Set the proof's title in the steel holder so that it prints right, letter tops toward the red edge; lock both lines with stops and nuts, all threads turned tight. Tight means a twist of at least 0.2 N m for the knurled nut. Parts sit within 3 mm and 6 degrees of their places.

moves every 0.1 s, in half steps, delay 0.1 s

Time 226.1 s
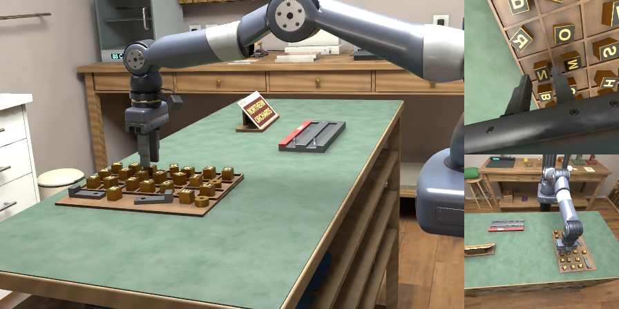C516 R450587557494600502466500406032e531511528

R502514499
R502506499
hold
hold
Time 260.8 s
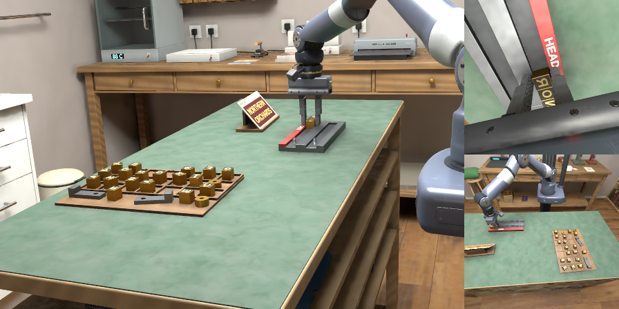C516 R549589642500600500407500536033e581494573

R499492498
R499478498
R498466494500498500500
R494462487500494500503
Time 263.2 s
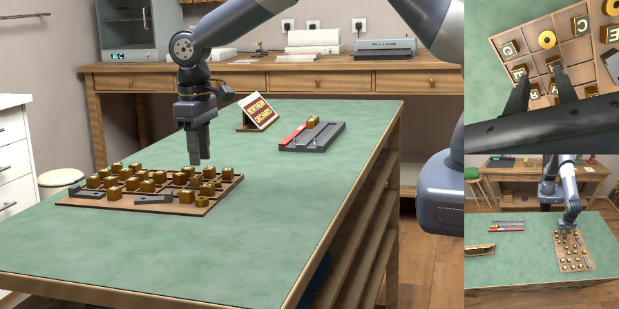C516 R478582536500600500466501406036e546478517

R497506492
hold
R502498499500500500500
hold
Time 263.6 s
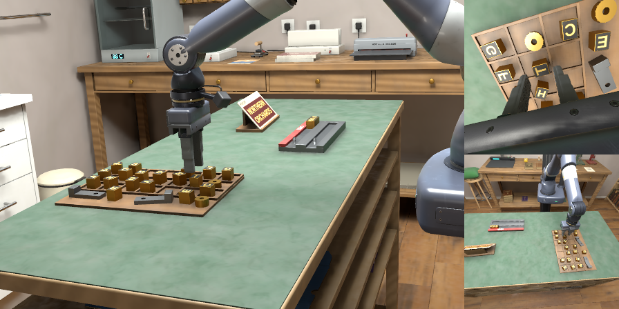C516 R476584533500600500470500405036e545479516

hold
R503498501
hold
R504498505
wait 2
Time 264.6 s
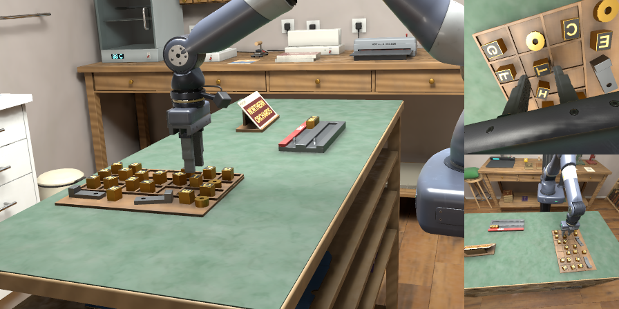C516 R476584534500600500470500405036e545479516

R502520499
R502520499
R502518499
R502510499
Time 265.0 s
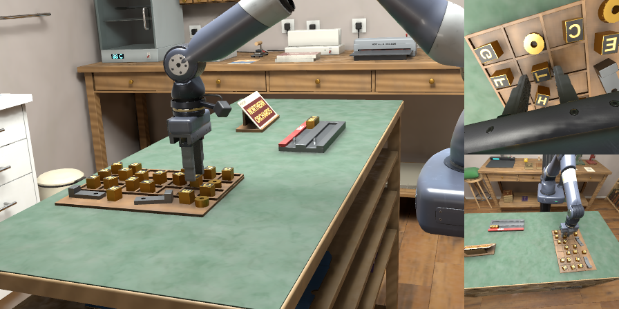C516 R476589533500600500470500405036e543482517

R504504499
hold
hold
R501498502500500500464
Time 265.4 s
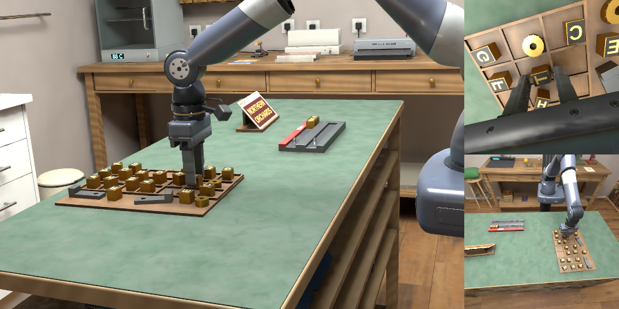C516 R476590533500600500470500405036e543482517

hold
hold
hold
hold
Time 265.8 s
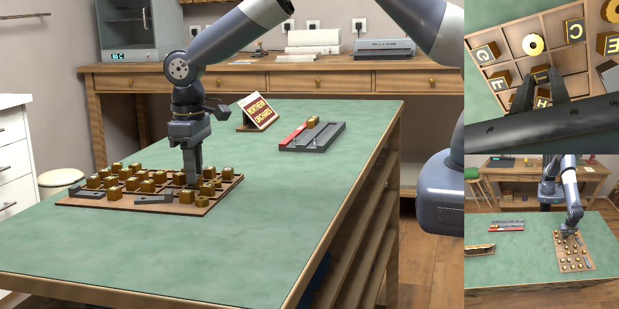C516 R476590533500600500470500405024e543482517

hold
R504484499
R504466501
R506448504500498500500
R509442514500494500500
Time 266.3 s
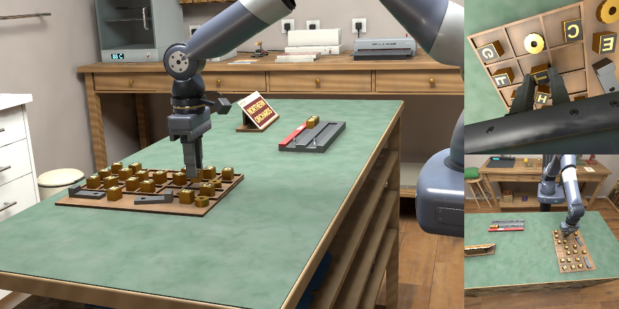C516 R477584534500600500471500404023e545479516

R526458538500484500500
R548480566500472500500
R565494592498462501500
R578496609500456500500
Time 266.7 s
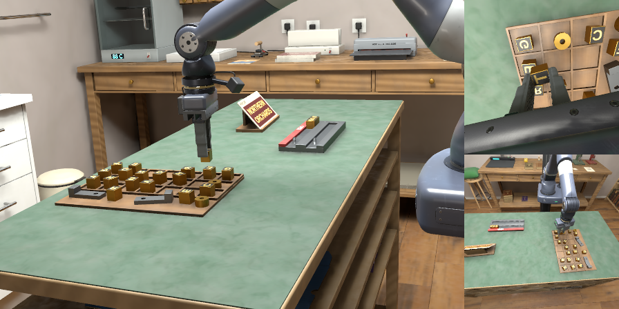C516 R486579547500600500490500400023e552474522

R580498616500452500500
R582498616500450500500
R582498614500452500500
R582498616502452499500
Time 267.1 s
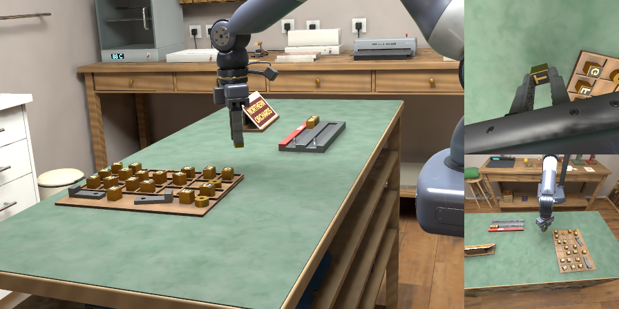C516 R501579569500600499521499402023e558472532

R583498619502450499500
R581500618500448500500
R580500614500450500500
R582498616502450499500
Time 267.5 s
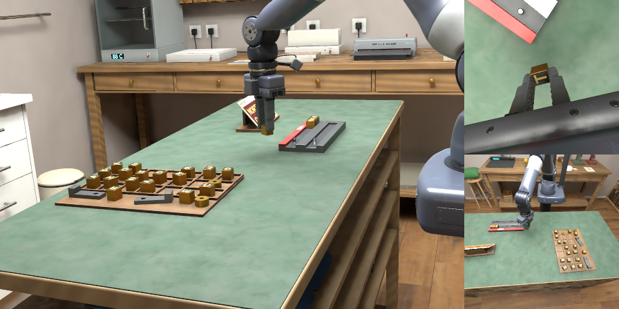C516 R518579595500600499556499417023e567473544

R582498616502450499500
R580500614500450500500
R576500609501452502500
R567500597503458501500
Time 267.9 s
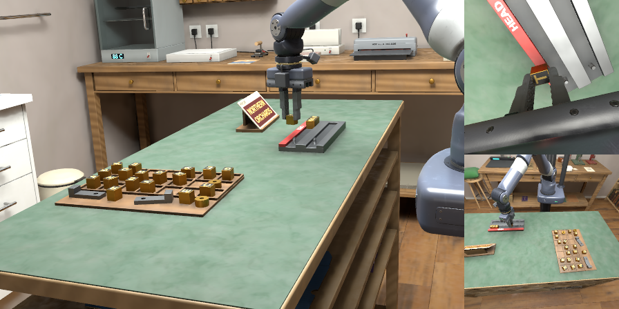C516 R536579620500600500582500443023e574478557

R555502578502466499500
R540506554500476500500
R523508530500486500500
R511506513502494499500
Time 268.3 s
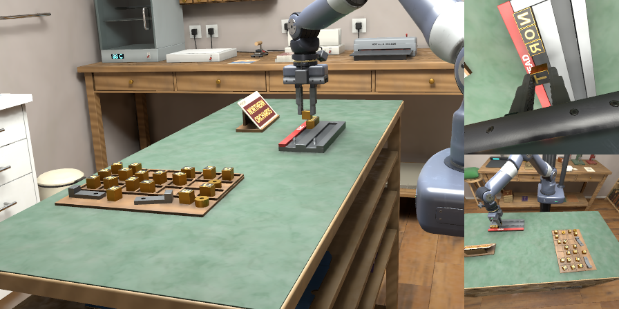C516 R546580636500600500593500463023e580485567

hold
hold
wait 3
R499496496
hold
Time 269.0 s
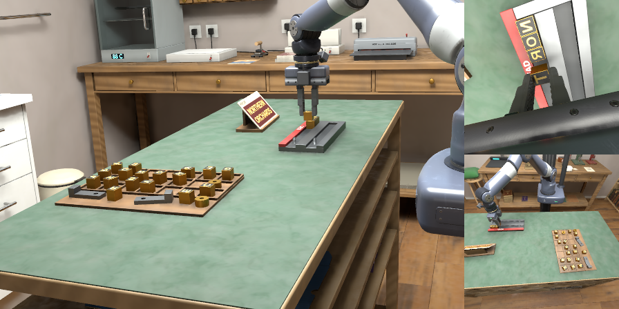C516 R547581637500600501593500464023e580487568

R501498496
hold
hold
R502502499
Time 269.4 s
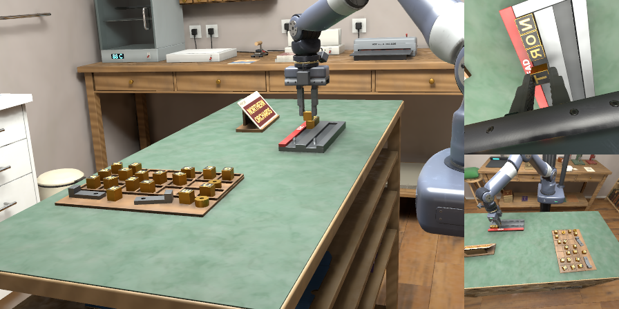C516 R547581636500600501593500464023e580486567

R503508501
R503514501
R503518501
R502518499
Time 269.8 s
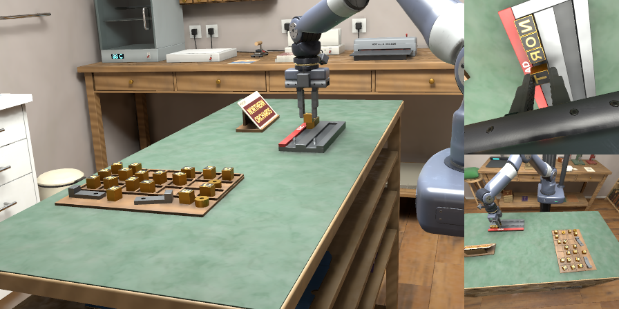C516 R547583637500600501593500464023e580487568

R502516499
R503512501
R503510501
R503508501
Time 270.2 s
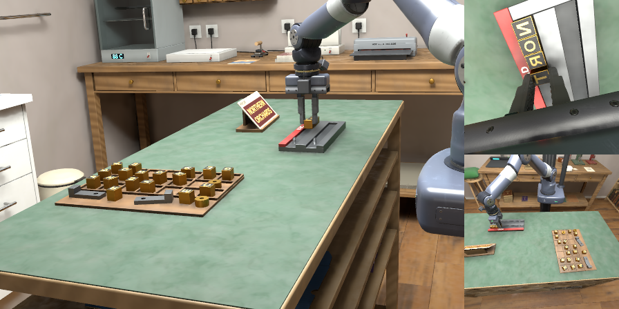C516 R547587637500600501593500464023e580489569

hold
R500500500
hold
R501500497
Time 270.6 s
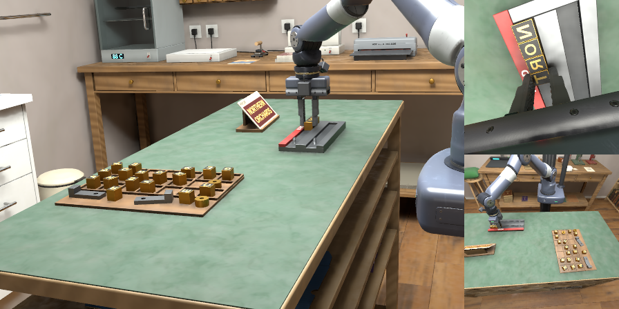C516 R547588637500600501593500464023e580490570

hold
R501500497498498501510
hold
R501500497500500500500
hold
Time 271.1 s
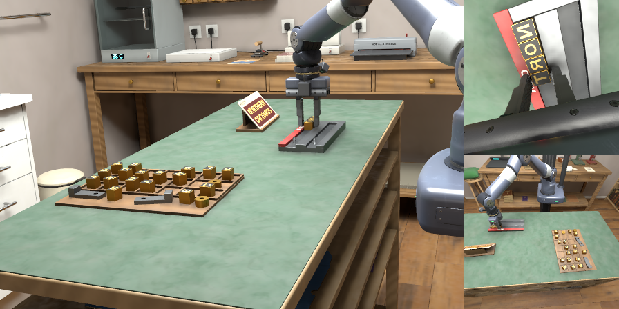C516 R547588637500600500594500465033e580491570

R501496497
R502486499
R499472498
R494464494500498500500
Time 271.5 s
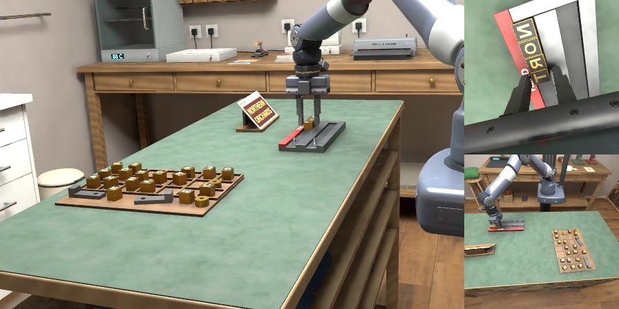C516 R547586637500600500594500465033e580490570

R484464484500494500503
R459476461502486499500
R434492438506478498500
R414498424508474499500
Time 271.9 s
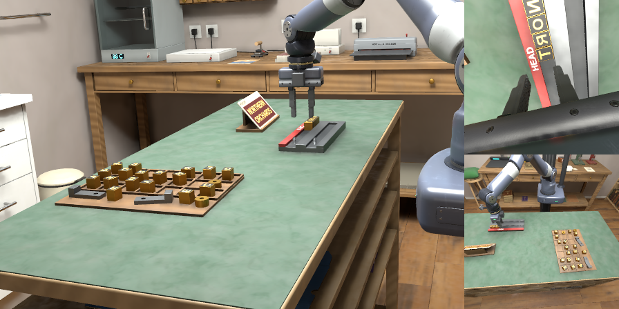C516 R539581630501600502597500474036e576484563

R402498413506470500500
R399496410506468500500
R400498412506466500500
R399498410506466500500
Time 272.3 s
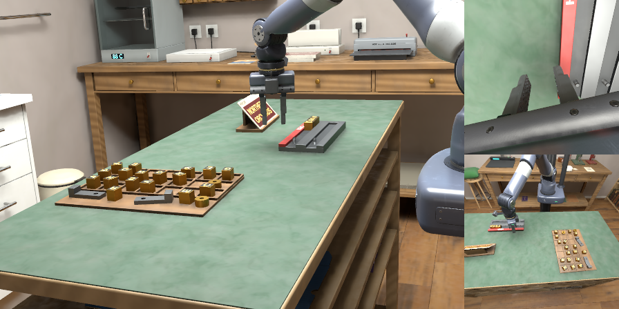C516 R519581613500600507600500494036e568481555

R402498413507468502500
R402498411507468502500
R400498412507468502500
R397498411507468502500
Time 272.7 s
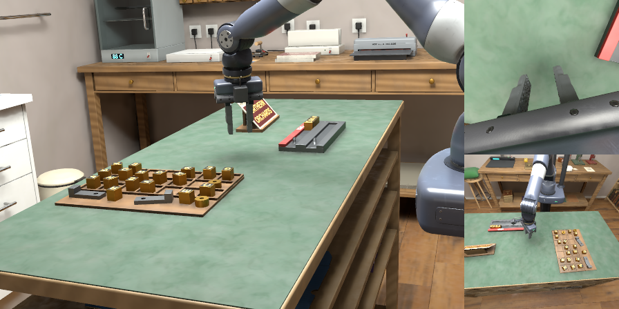C516 R494581591497599513597500522036e555481541

R400498412505468502500
R400498412506468504500
R400498414506468504500
R397498411506466504500
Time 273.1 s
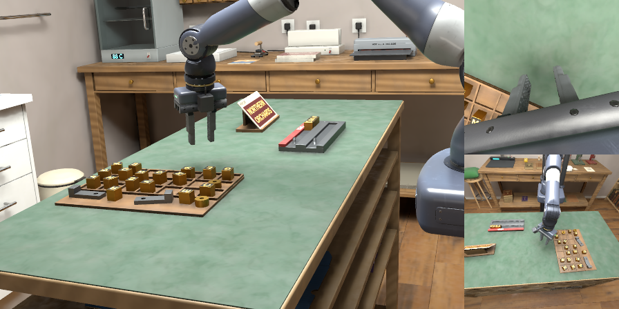C516 R472580572492598516589500545036e545485531

R400498412506468504500
R400498412506468506500
R400498414504468507500
R404498417504468505500
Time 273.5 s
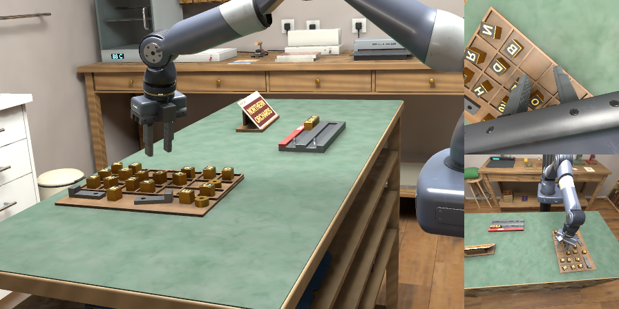C516 R450580553484597518576500565036e535495521

R413500424504472505500
R433504441504478505500
R454508459501484504500
R473508478
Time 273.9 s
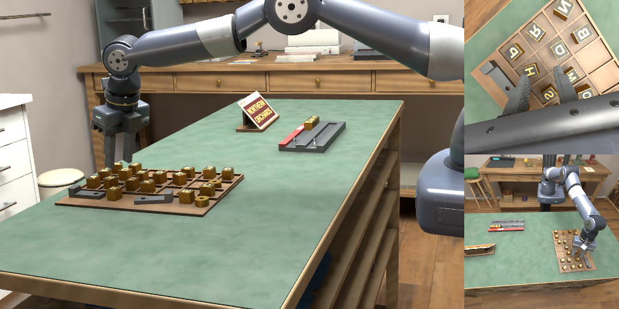C516 R434581539479596517563500578036e528509514

R488506489501496502500
R497502497
R502500499
hold
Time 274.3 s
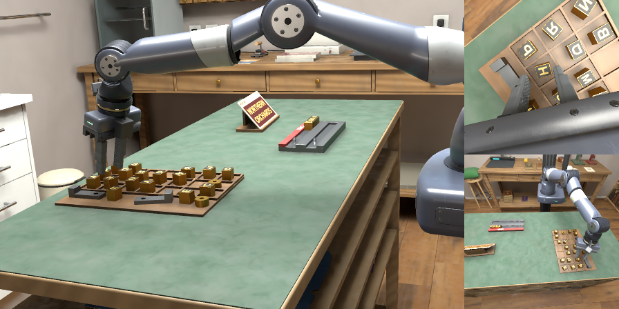C516 R432583537478596517562500579036e527512514

hold
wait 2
R503498503
R506498504
hold
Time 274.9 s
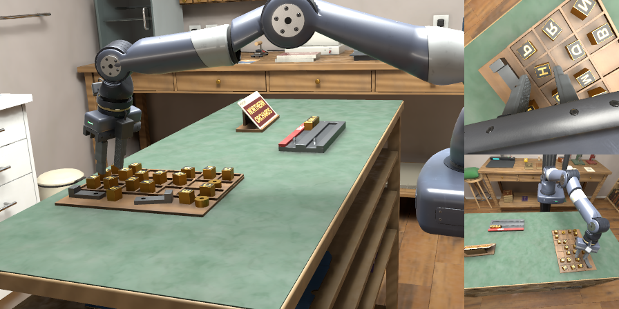C516 R432583538478596517562500579036e527512514

hold
hold
R503504501
R501510502
R501518502
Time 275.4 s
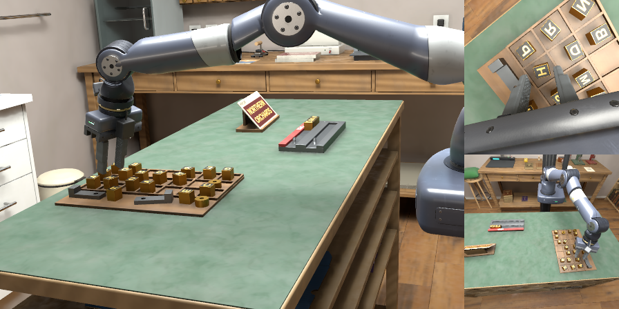C516 R432583538478596517562500579036e527511514

R502522499
R504522499
R503518501
R503512501
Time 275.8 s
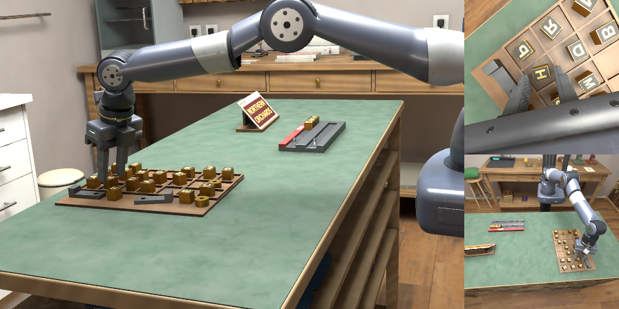C516 R432588538478596517562500579036e527514514

R503504501
hold
R503498501500500500464
hold
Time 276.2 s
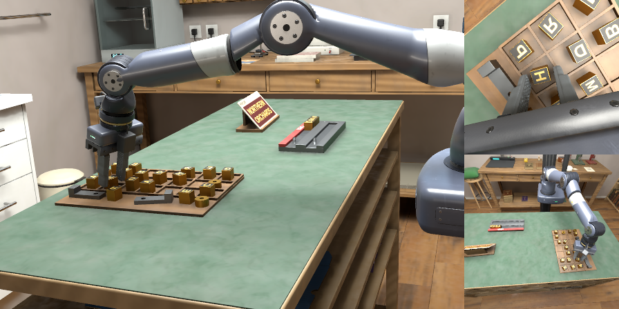C516 R432590538478596517562500579036e526515514

hold
hold
hold
hold
R502482499
